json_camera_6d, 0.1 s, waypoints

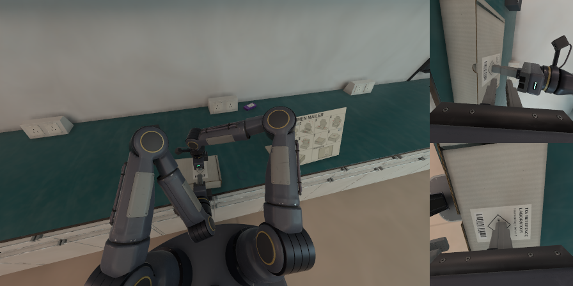R -78 129 751, 0 66 75, -12 -74 66, 0. L -67 166 657, -11 -49 87, -4 -87 -49, 17. Base. Camera 741, 0 -66 -75
{"right": {"position": [-0.078, 0.129, 0.751], "rotation": [-0.993, 0.089, -0.077, -0.118, -0.744, 0.657], "gripper": 0.000}, "left": {"position": [-0.067, 0.166, 0.657], "rotation": [-0.993, 0.089, -0.078, -0.039, -0.869, -0.494], "gripper": 0.017}, "base": [0.000, 0.000, 0.000]}

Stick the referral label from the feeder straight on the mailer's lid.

{"right": {"position": [-0.078, 0.134, 0.740], "rotation": [-0.992, 0.089, -0.088, -0.125, -0.744, 0.657], "gripper": 0.000}, "left": {"position": [-0.068, 0.165, 0.657], "rotation": [-0.993, 0.088, -0.079, -0.037, -0.868, -0.495], "gripper": 0.017}, "base": [0.000, 0.000, -0.001]}
